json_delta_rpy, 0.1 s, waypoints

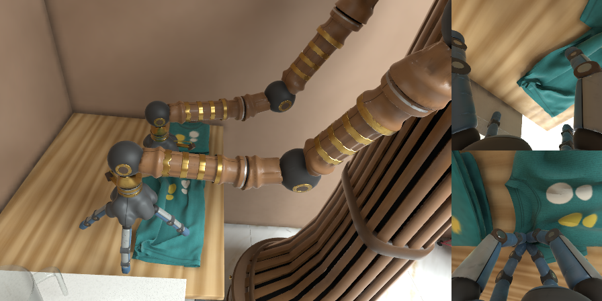R 652 -116 34, 1 -17 -98, 66 74 -12, 4, tips 0 -13 176, 13 -2 175, -2 11 175, -14 2 176. L 641 212 84, 0 0 -100, 11 -99 0, 195, tips 0 111 179, 143 0 160, 0 -110 179, -143 0 160. Camera 415 692 827, 1 -77 -63, -99 -10 12

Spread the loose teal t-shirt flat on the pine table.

{"right": {"position": {"x": -0.1, "y": -0.5, "z": -0.3}, "grip": 0.00, "thumb": {"thumb_x": 0.0, "thumb_y": 6.9, "thumb_z": -4.0}, "index": {"index_x": -9.6, "index_y": 2.1, "index_z": -5.4}, "middle": {"middle_x": 1.7, "middle_y": -8.4, "middle_z": -5.0}, "ring": {"ring_x": 12.1, "ring_y": -1.9, "ring_z": -7.0}}, "left": {"position": {"x": 0.8, "y": -0.4, "z": 0.0}, "rotation": {"roll": -0.3, "pitch": 0.3, "yaw": -0.2}, "thumb": {"thumb_x": 0.0, "thumb_y": -7.0, "thumb_z": 0.5}, "index": {"index_x": 2.4, "index_y": 0.0, "index_z": -2.0}, "middle": {"middle_x": 0.0, "middle_y": 3.3, "middle_z": 0.1}, "ring": {"ring_x": -2.9, "ring_y": 0.0, "ring_z": -2.3}}}
